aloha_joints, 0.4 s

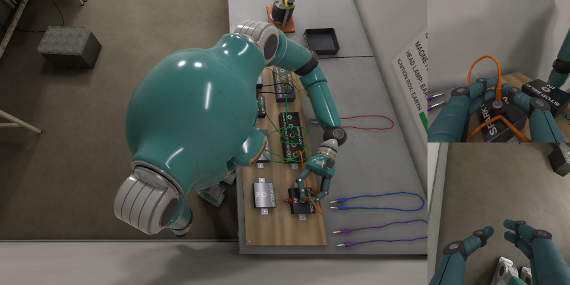R joints 21 0 125 23 90 42 20, -128 -315 360, -67 7 -74, -38 82 43, 17, tips 0 -18 145, 12 16 146, -12 16 146. L joints 37 49 -44 105 132 -40 1, 391 6 866, 1 -99 -14, -100 0 -3, 6, tips 0 12 145, 12 -9 146, -12 -13 146. Torso joints 452. Base. Camera 193 -199 1580, -22 29 -93, 86 50 -5
[0.652, 0.852, -0.761, 1.826, 2.298, -0.691, 0.017, 0.05, 0.000, 0.012, 0.145, 0.012, -0.009, 0.146, -0.012, -0.013, 0.146, 0.369, -0.005, 2.173, 0.401, 1.571, 0.725, 0.358, 0.13, 0.000, -0.018, 0.145, 0.012, 0.016, 0.146, -0.012, 0.016, 0.146, 0.452, 0.000, 0.000, 0.000]

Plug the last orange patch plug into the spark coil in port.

[0.636, 0.830, -0.759, 1.793, 2.296, -0.710, -0.015, 0.00, 0.000, -0.023, 0.122, 0.012, 0.018, 0.131, -0.012, 0.017, 0.131, 0.372, -0.006, 2.175, 0.406, 1.572, 0.726, 0.355, 0.13, 0.000, -0.017, 0.145, 0.012, 0.016, 0.147, -0.012, 0.016, 0.147, 0.452, 0.000, 0.000, 0.000]
